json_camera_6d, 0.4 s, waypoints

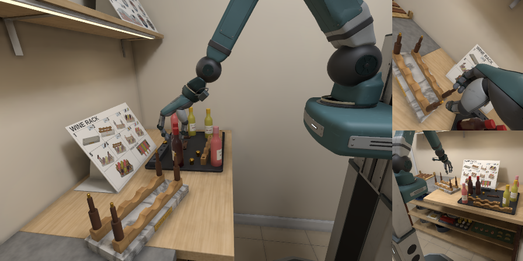R -73 18 645, 2 94 34, -99 -2 12, 32, tips 15 23 124, 21 70 125, 4 70 125. Base. Camera 462, -4 -94 -34
{"arm": {"position": [-0.073, 0.018, 0.645], "rotation": [-0.123, 0.337, -0.933, -0.992, -0.021, 0.123], "gripper": 0.032, "thumb": [0.015, 0.023, 0.124], "index": [0.021, 0.070, 0.125], "middle": [0.004, 0.070, 0.125]}, "base": [0.000, 0.000, 0.000]}

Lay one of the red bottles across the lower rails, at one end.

{"arm": {"position": [-0.073, 0.017, 0.646], "rotation": [-0.125, 0.340, -0.932, -0.992, -0.022, 0.125], "gripper": 0.032, "thumb": [0.015, 0.023, 0.124], "index": [0.021, 0.070, 0.125], "middle": [0.004, 0.070, 0.125]}, "base": [0.007, 0.000, -0.080]}
